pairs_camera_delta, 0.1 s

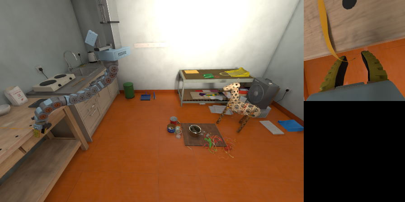R -983 297 1061, -37 86 36, 3 -37 93, 42. Base. Camera 1588, -4 -84 -54

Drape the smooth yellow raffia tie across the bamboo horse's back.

position x=-4 y=+2 z=+3 rotation rx=-0.3 ry=-0.2 rz=-0.1 grip=-1 | base forward=+0 left=+0 turn_left=+0.0
